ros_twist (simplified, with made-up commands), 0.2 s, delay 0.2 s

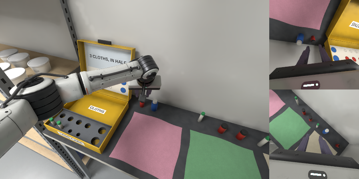R 345 -525 155, 40 12 -91, 28 -96 0, 44. L 636 -10 96, 45 3 -89, -5 100 0, 41. Base. Head 3 41. Camera 154 4 551, 75 4 -66, 5 -100 0

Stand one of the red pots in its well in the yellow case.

right_twist: {linear: {x: 0.000, y: 0.000, z: 0.000}, angular: {x: 0.00, y: 0.00, z: 0.00}}
right_gripper: {position: 0.044}
left_twist: {linear: {x: 0.000, y: 0.001, z: -0.004}, angular: {x: 0.00, y: 0.00, z: 0.00}}
left_gripper: {position: 0.041}
cmd_vel: {linear: {x: 0.000, y: 0.000}, angular: {z: 0.00}}
head: {pan: 0.00, tilt: 0.00}
